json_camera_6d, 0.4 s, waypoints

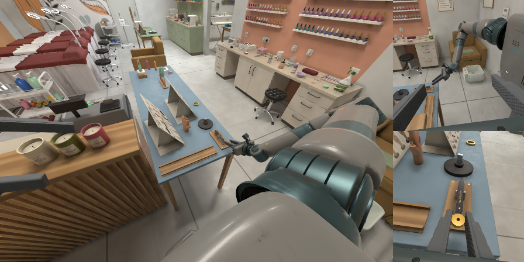R 220 77 884, -34 -12 93, 91 -30 29, 25. L -270 34 249, 89 4 45, 34 61 -72, 128. Base. Camera 780, 0 -69 -72
{"right": {"position": [0.220, 0.077, 0.884], "rotation": [-0.247, -0.945, -0.215, 0.906, -0.304, 0.295], "gripper": 0.025}, "left": {"position": [-0.270, 0.034, 0.249], "rotation": [0.300, -0.794, -0.529, 0.341, 0.607, -0.718], "gripper": 0.128}, "base": [0.000, 0.000, 0.000]}

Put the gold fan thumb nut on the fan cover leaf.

{"right": {"position": [0.205, 0.058, 0.915], "rotation": [-0.246, -0.945, -0.216, 0.906, -0.304, 0.295], "gripper": 0.017}, "left": {"position": [-0.270, 0.035, 0.249], "rotation": [0.300, -0.794, -0.529, 0.341, 0.608, -0.717], "gripper": 0.128}, "base": [0.000, 0.000, 0.000]}
